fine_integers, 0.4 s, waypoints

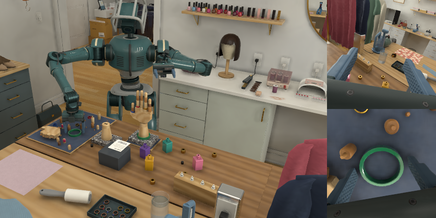R 519 -301 30, 0 0 -100, 0 100 0, 88. L 558 202 386, 100 7 -4, 7 -100 -1, 80. Base. Camera 2094 99 960, -89 6 -45, 5 100 3
51896,-30070,2999,-17,-31404,-3,8800,55840,20219,38641,-22298,-682,-21399,7976,0,0,0

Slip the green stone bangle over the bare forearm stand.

51894,-30069,2999,-17,-31411,-12,4643,55834,20227,38650,-22298,-684,-21398,7976,2,16,0
